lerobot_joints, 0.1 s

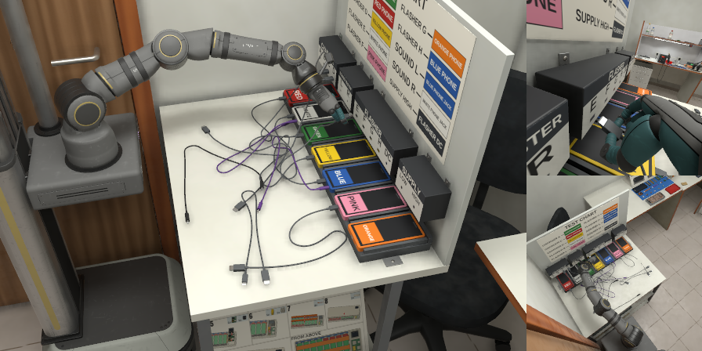R joints -20 66 -45 48 -8 48 116, 721 -97 914, 57 -8 -82, -4 -100 7, 2, tips 15 31 90, 15 53 90, 5 38 53. Torso joints 487. Base. Camera 253 -1234 1760, 16 74 -65, 97 -22 -1
{"j1.pos": -20.5, "j2.pos": 66.1, "j3.pos": -44.9, "j4.pos": 47.8, "j5.pos": -8.2, "j6.pos": 47.7, "j7.pos": 116.0, "grip.pos": 3, "thumb_x.pos": 14.7, "thumb_y.pos": 30.8, "thumb_z.pos": 90.0, "index_x.pos": 14.9, "index_y.pos": 52.9, "index_z.pos": 90.1, "middle_x.pos": 5.4, "middle_y.pos": 38.1, "middle_z.pos": 52.6, "t1.pos": 487.0, "forward.pos": 0.0, "left.pos": 0.0, "turn_left.pos": 0.0}

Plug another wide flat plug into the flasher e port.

{"j1.pos": -16.2, "j2.pos": 66.7, "j3.pos": -41.0, "j4.pos": 42.9, "j5.pos": -6.4, "j6.pos": 48.7, "j7.pos": 110.0, "grip.pos": 0, "thumb_x.pos": 17.2, "thumb_y.pos": 45.1, "thumb_z.pos": 81.8, "index_x.pos": 18.3, "index_y.pos": 38.0, "index_z.pos": 82.4, "middle_x.pos": 5.4, "middle_y.pos": 37.6, "middle_z.pos": 52.8, "t1.pos": 487.0, "forward.pos": 0.0, "left.pos": 0.0, "turn_left.pos": 0.0}
